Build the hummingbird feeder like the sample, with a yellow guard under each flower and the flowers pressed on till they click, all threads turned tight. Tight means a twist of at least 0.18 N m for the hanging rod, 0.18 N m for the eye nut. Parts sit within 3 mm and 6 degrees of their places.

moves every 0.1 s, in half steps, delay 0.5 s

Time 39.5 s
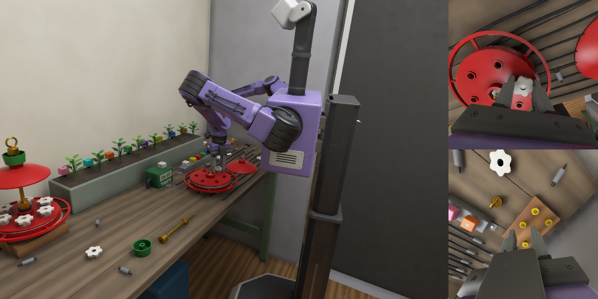C520 R504632694500600500470500595031e566549644 L498634552500600500589500546036e479535483

R503570500 L500506500
R501552502 L500512500e497512502
R500526500
R500512500500500500469 L500506497500500500511
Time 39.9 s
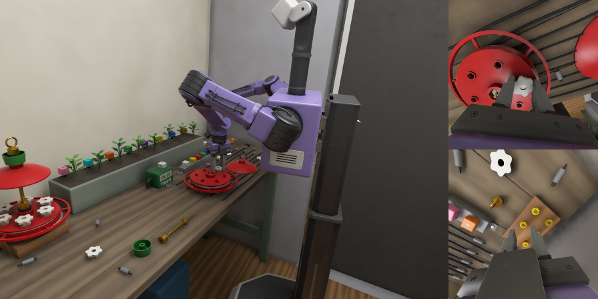C520 R504632694500600500470500595031e566549644 L498634552500600500589500546036e478535483

R499502498500502500500
R500500500
L500500500
hold
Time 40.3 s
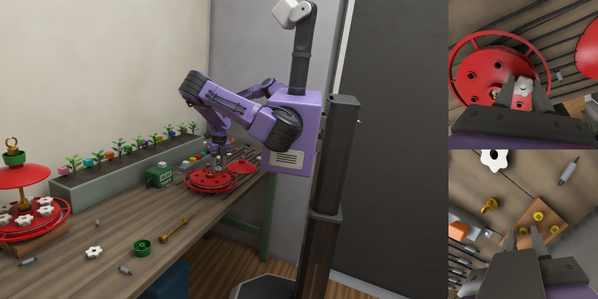C520 R505643694500600500470500595031e562553644 L498635552500600500589500546036e478536483

hold
R500462500 L500470500
R502428493500498500500e537474504 L496446495500498500507
R510420464e566470509 L481442472500494500500
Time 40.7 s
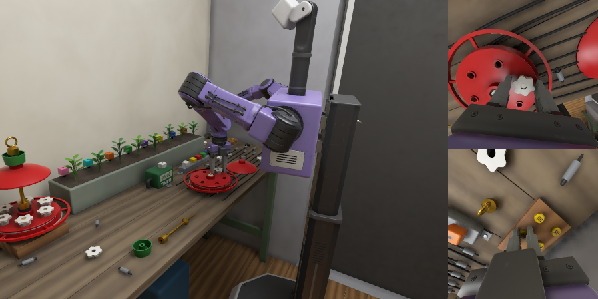C520 R505644694500600500471500596016e561554644 L498636552500600500589500546047e478537483

R520444428502496499500 L463462437500490500500
R521466394500494497500 L444480409500486500500
R515476374499492498500 L431488396500484500500e484484393
R511478365499492498500 L428492392500482500500e489490386
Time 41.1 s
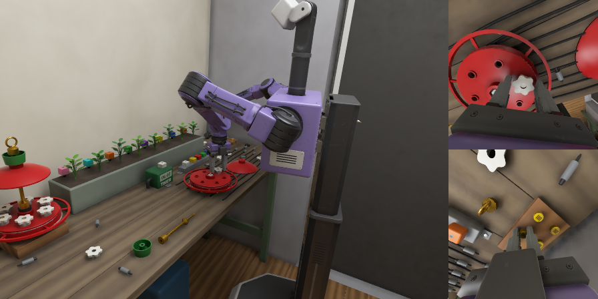C520 R505641694500600500471500596016e562553644 L498633552500600500589500546047e478536483

R507482363 L428496389497480500500e494496385
R504482362499494498500 L428496389497480500500e502500386
R501486362497494500500 L428498389497480500500
R495486361497492500500 L425500388498480501500
